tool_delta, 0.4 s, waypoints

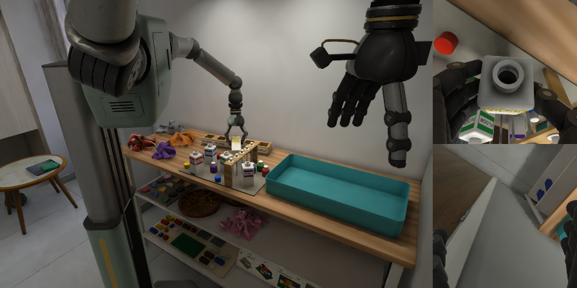R 227 159 370, 0 100 0, 0 0 100, 126, tips 0 -75 145, 23 74 147, 0 74 147, -23 74 147. L 80 560 1273, -2 96 -27, 100 0 -7, 45, tips 0 33 145, 23 -30 147, 0 -30 147, -23 -30 147. Base. Camera 670, -2 41 91, 100 5 0

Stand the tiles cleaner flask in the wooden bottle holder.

R500500500500500500500 L539498453501548517486t500486497i500507499m500508498r500508498 B500500500
